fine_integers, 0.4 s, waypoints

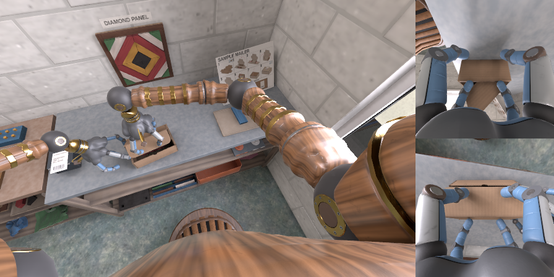R 557 181 996, 2 0 -100, 51 86 1, 100, tips 0 -60 179, 61 0 179, 0 59 179, -59 0 179. L 562 352 894, 12 -45 -89, 53 78 -32, 99, tips 0 59 179, 60 0 179, -1 -59 178, -62 0 179. Base. Camera 102 -11 1693, 49 -12 -86, -22 -97 0
55662,18084,99631,8330,30095,26,9987,0,-6000,17876,6069,-3,17909,-31,5947,17907,-5928,-39,17864,56195,35227,89367,7579,27377,-6009,9888,0,5948,17909,5992,-2,17932,-62,-5900,17837,-6162,-16,17854,0,0,0

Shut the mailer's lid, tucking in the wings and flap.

55446,18079,96443,7832,28275,1647,9912,0,-6044,17877,6055,33,17908,140,5865,17897,-5947,-40,17867,56160,35190,89160,7637,27465,-5948,10008,0,5962,17908,5956,6,17927,-26,-5920,17920,-5909,34,17954,-2,13,-10
